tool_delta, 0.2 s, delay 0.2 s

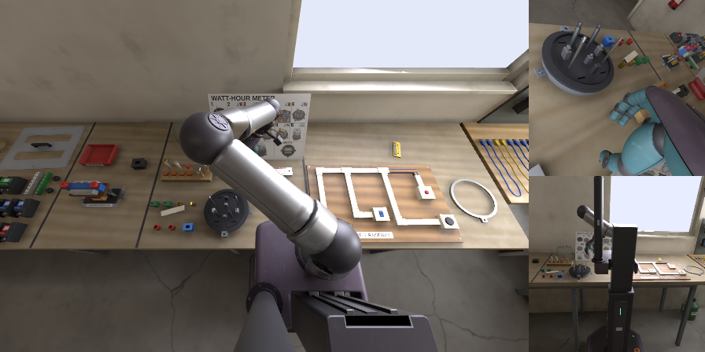R -69 686 421, 0 100 0, -85 0 -53, 42, tips 15 18 125, 24 75 125, 6 75 126, -10 40 66, -22 39 60. Base. Head 0 63. Camera 1658, 0 89 45, 100 0 0

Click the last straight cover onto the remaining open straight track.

R489636500500500450501t500501500i500500500m500500500r500500499l500500500 B500500500 E500499
